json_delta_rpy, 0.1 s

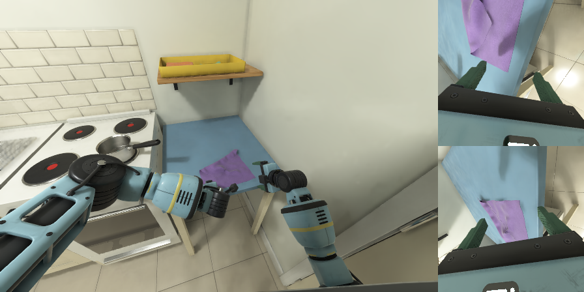R 582 -209 854, 68 26 -69, -66 -18 -73, 101. L 514 17 820, 63 12 -77, -74 -19 -64, 93. Base. Head -3 40. Camera 151 -4 1405, 76 -4 -64, -5 -100 0

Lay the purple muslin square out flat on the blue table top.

{"right": {"position": {"x": -4.6, "y": -0.9, "z": -3.7}, "rotation": {"roll": 0.1, "pitch": 1.4, "yaw": 0.0}, "grip": 0.95}, "left": {"position": {"x": 0.5, "y": 0.0, "z": -2.8}, "rotation": {"roll": 0.2, "pitch": 0.0, "yaw": -0.1}}}
